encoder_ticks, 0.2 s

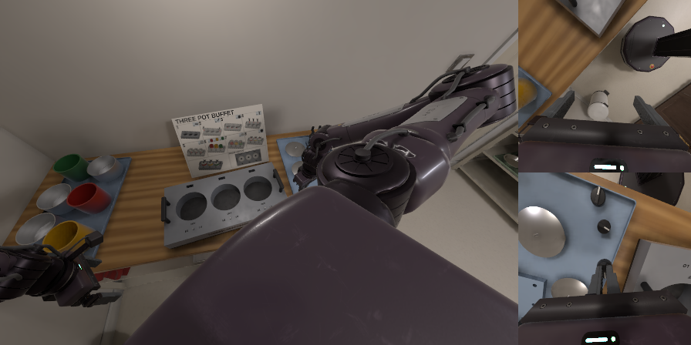R joints 68 108 -115 117 -45 -13 -71, 200 -470 97, 0 0 -100, 29 96 0, 7. L joints 110 42 -127 111 -62 5 -113, 435 192 214, 0 -1 -100, -100 -1 0, 110. Torso joints 920. Base. Head -49 55. Camera 101 -57 760, 37 -43 -82, -76 -65 0
2822,3276,741,3377,1536,1902,1236,7,3294,2521,598,3316,1343,2106,761,110,920,0,0,2048,1486,2675

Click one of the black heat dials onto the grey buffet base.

2825,3260,778,3465,1478,1853,1349,0,3295,2521,598,3315,1342,2107,760,110,920,0,0,2048,1487,2675
